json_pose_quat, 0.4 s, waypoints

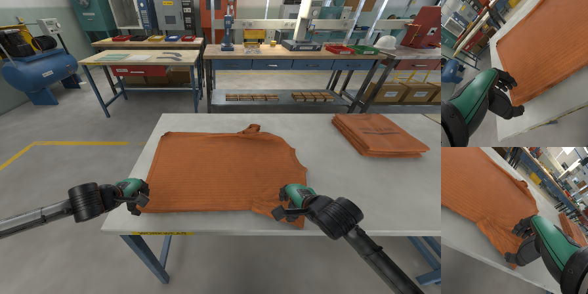R 408 -207 61, 11 1 -99, 99 -1 11, 49, tips 15 15 124, 21 79 125, 4 79 125, -13 80 121, -27 82 110. L 433 261 50, 6 0 -100, -100 0 -6, 50, tips 15 -14 124, 21 -79 125, 4 -80 125, -12 -81 122, -27 -82 109. Base. Head 0 36. Camera 123 0 552, 76 0 -64, 0 -100 0
{"right": {"position": [0.408, -0.207, 0.061], "rotation": [0.037, 0.710, 0.702, 0.043], "gripper": 0.049, "thumb": [0.015, 0.015, 0.124], "index": [0.021, 0.079, 0.125], "middle": [0.004, 0.079, 0.125], "ring": [-0.013, 0.080, 0.121], "little": [-0.027, 0.082, 0.110]}, "left": {"position": [0.433, 0.261, 0.050], "rotation": [0.019, -0.706, 0.708, -0.020], "gripper": 0.050, "thumb": [0.015, -0.014, 0.124], "index": [0.021, -0.079, 0.125], "middle": [0.004, -0.080, 0.125], "ring": [-0.012, -0.081, 0.122], "little": [-0.027, -0.082, 0.109]}, "base": [0.000, 0.000, 0.000], "head": [0.000, 0.620]}

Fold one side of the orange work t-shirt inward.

{"right": {"position": [0.409, -0.205, 0.015], "rotation": [0.037, 0.711, 0.700, 0.043], "thumb": [0.015, 0.014, 0.124], "index": [0.022, 0.079, 0.125], "middle": [0.004, 0.080, 0.125]}, "left": {"position": [0.433, 0.260, 0.013], "rotation": [0.020, -0.706, 0.708, -0.020], "ring": [-0.012, -0.080, 0.122]}, "head": [-0.002, 0.620]}
